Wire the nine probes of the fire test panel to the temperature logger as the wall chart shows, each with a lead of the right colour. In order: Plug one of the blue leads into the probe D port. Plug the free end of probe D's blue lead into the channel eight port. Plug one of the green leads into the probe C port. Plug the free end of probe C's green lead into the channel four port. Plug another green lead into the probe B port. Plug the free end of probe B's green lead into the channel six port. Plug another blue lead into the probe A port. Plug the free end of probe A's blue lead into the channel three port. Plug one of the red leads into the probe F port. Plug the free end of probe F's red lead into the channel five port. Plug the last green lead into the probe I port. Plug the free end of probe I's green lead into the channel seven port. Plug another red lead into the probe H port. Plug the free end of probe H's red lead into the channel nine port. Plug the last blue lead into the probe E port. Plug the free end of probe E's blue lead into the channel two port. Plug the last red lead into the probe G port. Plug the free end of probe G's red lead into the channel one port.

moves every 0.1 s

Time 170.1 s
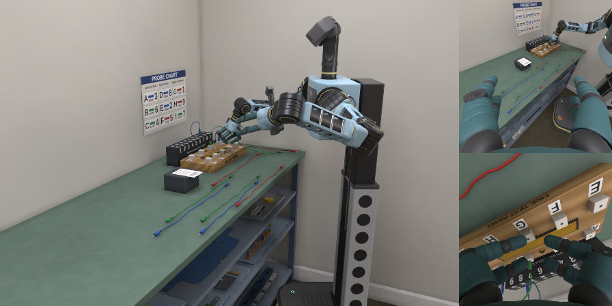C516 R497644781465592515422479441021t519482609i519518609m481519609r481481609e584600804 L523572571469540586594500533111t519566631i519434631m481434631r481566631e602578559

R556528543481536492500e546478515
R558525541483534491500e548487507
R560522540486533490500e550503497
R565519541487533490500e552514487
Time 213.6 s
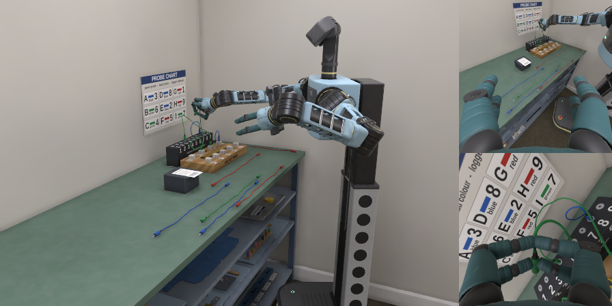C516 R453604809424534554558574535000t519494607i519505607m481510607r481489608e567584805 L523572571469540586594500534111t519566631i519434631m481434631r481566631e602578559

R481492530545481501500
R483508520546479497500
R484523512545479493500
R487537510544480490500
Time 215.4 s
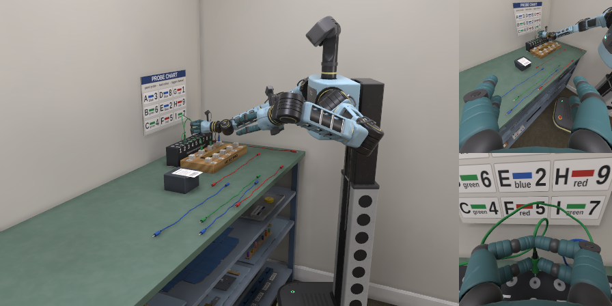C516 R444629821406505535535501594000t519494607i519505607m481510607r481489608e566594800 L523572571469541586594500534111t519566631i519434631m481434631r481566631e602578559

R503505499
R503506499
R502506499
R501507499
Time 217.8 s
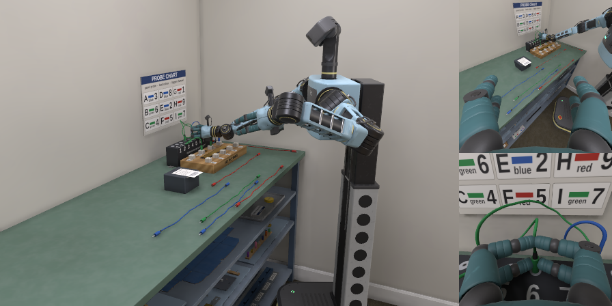C516 R445636820407506535535500594000t519494607i519505607m481510607r481489608e564597797 L523572571469541586594500534111t519566631i519434631m481434631r481566631e602578559

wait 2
Rt500504496i500492493m500490492r500511492
Rt500495500i500503499m500499498r500502498
Rt500488502i500512502m500507501r500494501
Rt500487502i500514502m500509501r500492501
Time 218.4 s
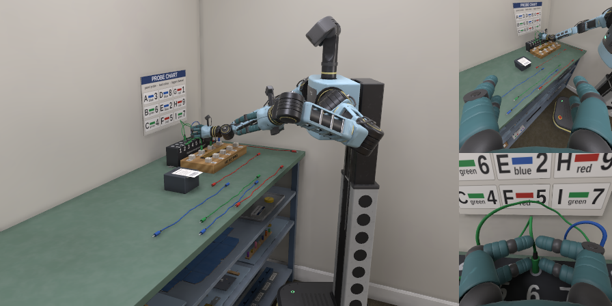C516 R445636820407506535535500594007t519488608i519510607m481513608r481487608e564597797 L523572571469541586594500534111t519566631i519434631m481434631r481566631e602578559

Rt500489502m500509502r500492501
Rt500492501i500506501m500505501
Rt500496501m500501500r500498500
Rt500501500
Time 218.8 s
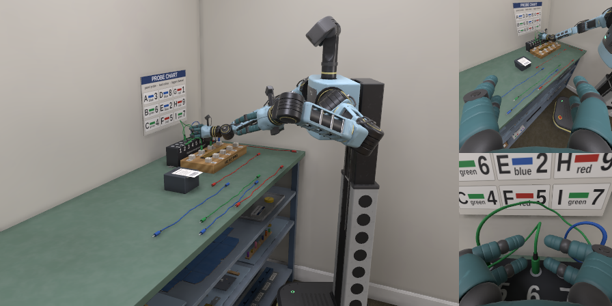C516 R445636820407506535535500594024t519479609i519519609m481519609r481481609e564597797 L523572571469540586594500534111t519566631i519434631m481434631r481566631e602578559

R507498499m500499500r500501500
R512495497
R518492495
R521490493
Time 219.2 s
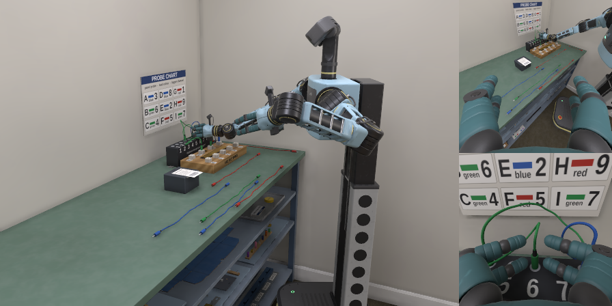C516 R448634819407506535535500594022t519481609i519519609m481518609r481481609e567596800 L523572571469541586594500534111t519566631i519434631m481434631r481566631e602578559

R524487491
R527483489
R526476490
R523470491
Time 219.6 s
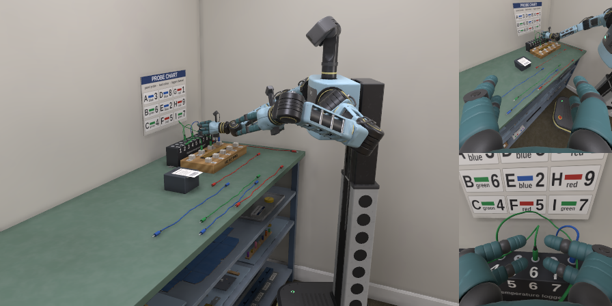C516 R456630816407506535535500594022t519481609i519519609m481518609r481481609e575591806 L523572571469540586594500533111t519566631i519434631m481434631r481566631e602578559

R518459494
R514450495
R512446497
R510449497
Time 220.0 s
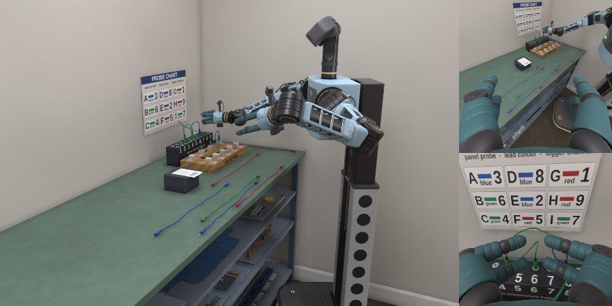C516 R462613814407506535535500593022t519481609i519519609m481518609r481481609e581581810 L523572571469540586594500534111t519566631i519434631m481434631r481566631e602578559

R508460498
R505472498
R503485499
hold
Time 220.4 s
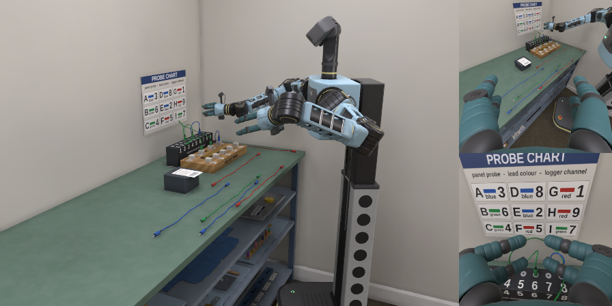C516 R463604813407506535535500594022t519481609i519519609m481518609r481481609e585576812 L523572571469540586594500534111t519566631i519434631m481434631r481566631e602578559

R501497500
hold
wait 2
R500500499500499500500
R497501491499496500500
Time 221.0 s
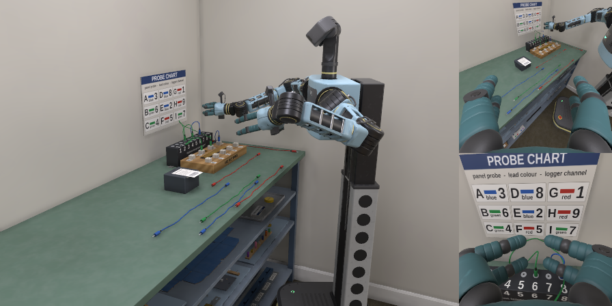C516 R463604813407505535535500594022t519481609i519519609m481518609r481481609e585576812 L523572571469541586594500534111t519566631i519434631m481434631r481566631e602578559

R490503475498490500500
R483506452497481501500
R477510426496472500500
R477515401495463498500
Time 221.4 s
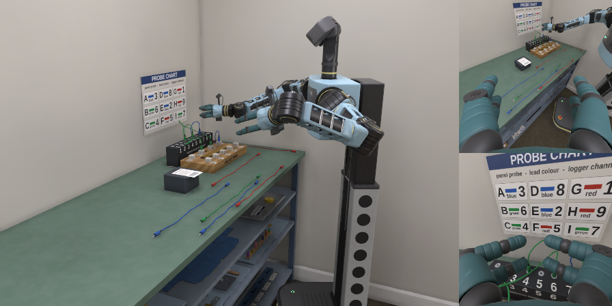C516 R458606799402506518518503598022t519481609i519519609m481518609r481482609e582579811 L523572571469541586594500534111t519566631i519434631m481434631r481566631e602578559

R482521378495455495500
R494527361496448491500e471526484
R510535350499444487500
R529542347504442482500e464530473
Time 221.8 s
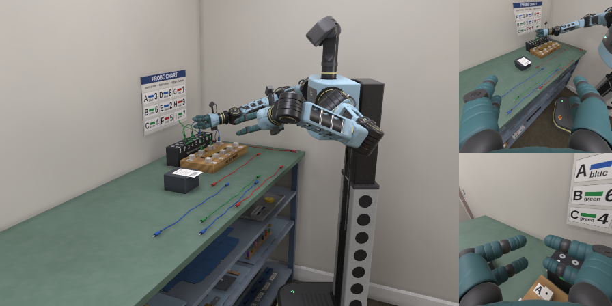C516 R454614754408513464465508593022t519481609i519519609m481518609r481482609e572588806 L523572571469541586594500534111t519566631i519434631m481434631r481566631e602578559

R546550354510443477500e463532468
R560557370517446473500e463532462
R568562393525452471500e464532457
R568563419533459471500e465528453
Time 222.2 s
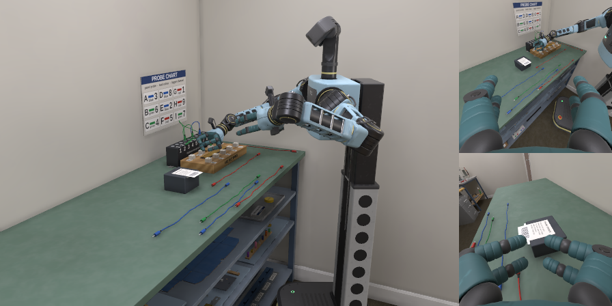C516 R473633707453543423419513557022t519481609i519519609m481518609r481482609e561598794 L523572571469541586594500534111t519566631i519434631m481434631r481566631e602578559

R563559445539467473500e467524451
R552551468543476477500e470520449
R541539486545485482500e474517450
R530527499544492486500e478513451
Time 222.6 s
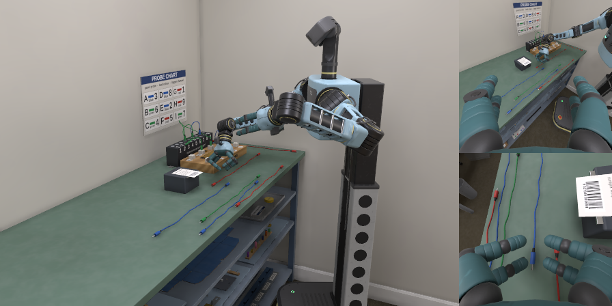C516 R492652693493582443408516536022t519481609i519519609m481518609r481482609e551606778 L523572571469541586594500534111t519566631i519434631m481434631r481566631e602578559

R522515506542498491500e481510454
R515505510537502494500e485507458
R511498510532504497500e488504464
R507494509525505499500e491502471
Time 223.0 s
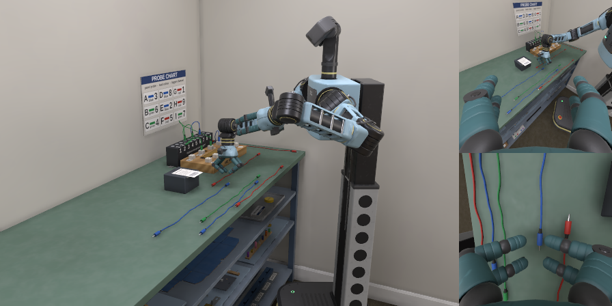C516 R498656696501599483409507540022t519481609i519519609m481518609r481482609e546609765 L523572571469541586594500534111t519566631i519434631m481434631r481566631e602578559

R505494507518504500500e493501478
R503496505511503500500e496501486
hold
hold
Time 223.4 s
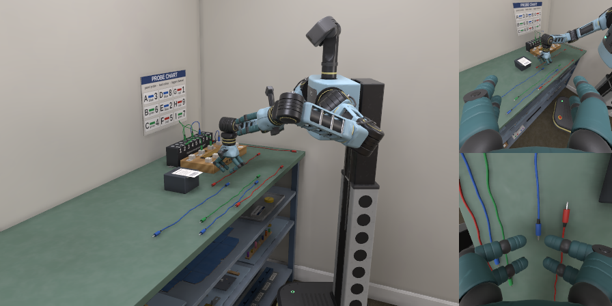C516 R499655698500600499411501545022t519481609i519519609m481518609r481482609e545609760 L523572571469540586594500534111t519566631i519434631m481434631r481566631e602578559

hold
R498505497t500505500i500495500m500495500r500505500
R495512493
R491521488500500501500t500505500i500495500m500495500r500505500
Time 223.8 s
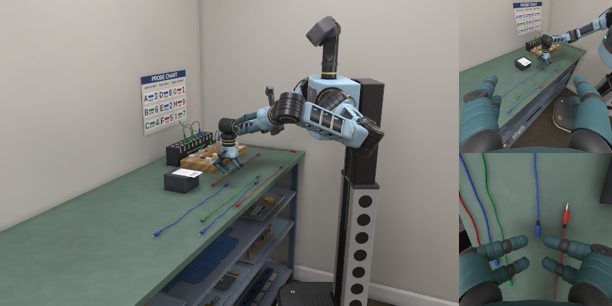C516 R499657697501600500411501545016t519484609i519516609m481515609r481484609e544609758 L523572571469540586594500534111t519566631i519434631m481434631r481566631e602578559

R489526485t500501500i500499500m500499500r500501500
R490528487t500503499i500496498m500496498r500504498
R493527491500500501500t500502500i500498500m500498500r500502500
R497522496t500502499i500496498m500496498r500504498
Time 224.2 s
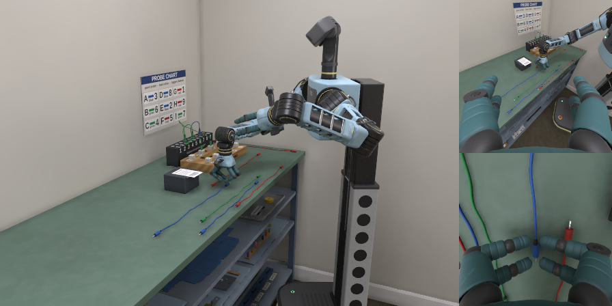C516 R495666692500600501411500545009t519488609i519513608m481512608r481488608e544610752 L523572571469541586594500534111t519566631i519434631m481434631r481566631e602578559

R500518499t500500501i500501501m500501501r500499501
R501514501i500500501m500501501r500500501
R501512501m500501501
R501507501
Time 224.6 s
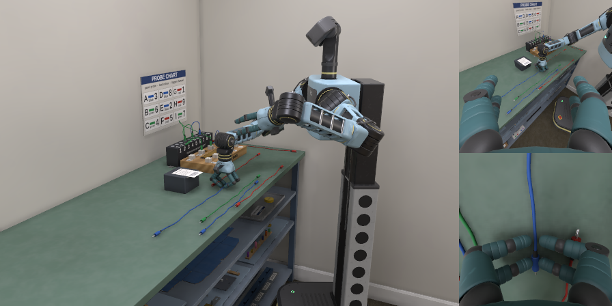C516 R495671692500600500411500545009t519488609i519512609m481512609r481488609e544611750 L523572571469540586594500534111t519566631i519434631m481434631r481566631e602578559

R501504501
hold
hold
hold
hold
Rt500500501m500499501
Rr500500501
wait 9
R501503501t500505500i500495500
